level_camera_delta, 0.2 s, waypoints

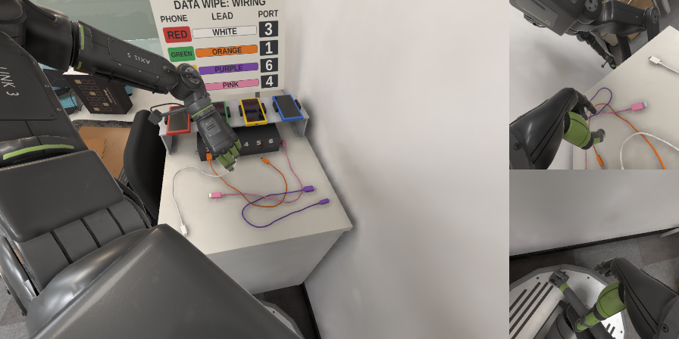R 191 1021 -190, -39 81 44, 71 57 -42, 96, tips 15 -12 123, 21 106 124, 4 106 125, -13 107 122, -28 104 102. L -76 429 389, 27 95 14, -45 -1 89, 20, tips 15 -22 124, 15 -72 125, 6 -44 74, -10 -41 66, -22 -39 59. Base. Head 37 50. Camera 1432, 0 77 64, 100 0 0

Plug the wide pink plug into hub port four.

R500500500t500500500i500500500r500500500 L499496493499532500499t500500500i499500500m500501500r500500500l501500499 B500500500
